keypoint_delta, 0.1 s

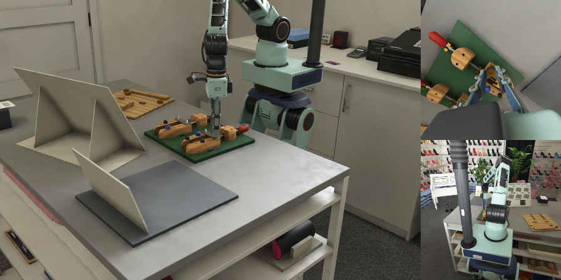R 22 563 1373, 0 100 -2, 9 -2 -100, 26. Base. Camera 638, 0 40 92, 100 -1 0

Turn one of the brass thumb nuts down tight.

R500500500501500487499500513 B500500500
